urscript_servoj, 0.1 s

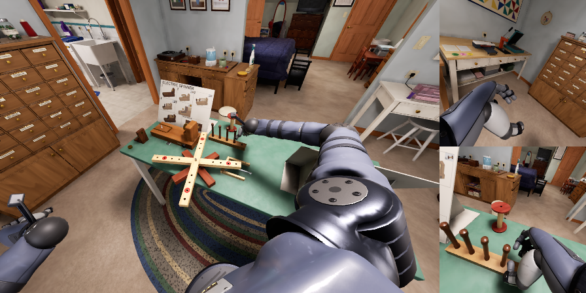R joints 49 70 -69 84 -145 46 -72, 593 -526 89, 37 20 -91, 47 -88 0, 15, tips 18 26 106, 17 68 108, 6 44 74, -10 40 66, -21 39 60. L joints 39 46 -57 104 -7 -90 157, 617 339 159, 82 0 -57, 0 -100 0, 49, tips 15 -15 124, 24 -78 126, 6 -78 125, -10 -40 66, -21 -39 59. Torso joints 749. Base. Head -36 45. Camera 116 -48 662, 57 -41 -71, -59 -81 0
servoj([0.8475, 1.2208, -1.2075, 1.4670, -2.5382, 0.8057, -1.2491]) # right
rq_move(216) # right
set_thumb([0.018, 0.026, 0.106]) # right
set_index([0.017, 0.068, 0.108]) # right
set_middle([0.006, 0.044, 0.074]) # right
set_ring([-0.010, 0.040, 0.066]) # right
set_little([-0.021, 0.039, 0.060]) # right
servoj([0.6723, 0.8085, -0.9934, 1.8215, -0.1188, -1.5791, 2.7462]) # left
rq_move(126) # left
set_thumb([0.015, -0.015, 0.124]) # left
set_index([0.024, -0.078, 0.126]) # left
set_middle([0.006, -0.078, 0.125]) # left
set_ring([-0.010, -0.040, 0.066]) # left
set_little([-0.021, -0.039, 0.059]) # left
set_torso([0.749])
set_base([0.000, 0.000, 0.0000])
set_head([-0.6273, 0.7858])

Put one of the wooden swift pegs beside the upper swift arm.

servoj([0.8377, 1.1789, -1.2112, 1.4221, -2.5691, 0.7936, -1.2366]) # right
rq_move(217) # right
set_index([0.017, 0.067, 0.107]) # right
servoj([0.6730, 0.8071, -0.9936, 1.8186, -0.1184, -1.5779, 2.7455]) # left
set_thumb([0.015, -0.014, 0.124]) # left
set_index([0.024, -0.079, 0.126]) # left
set_ring([-0.010, -0.040, 0.065]) # left
set_base([0.000, 0.000, 0.0002])
set_head([-0.6252, 0.7860])
